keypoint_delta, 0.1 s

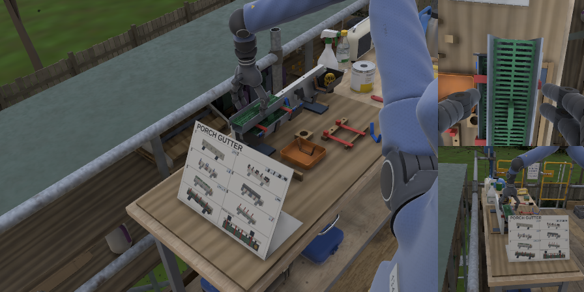R 17 826 1295, 0 100 1, -70 -1 71, 85, tips 0 -55 176, 15 53 178, -15 53 178. Base. Camera 1050, -8 61 79, 99 13 0

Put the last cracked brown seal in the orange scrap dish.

R518489516501501495494501500t500499500i500500500m500500500 B500500500
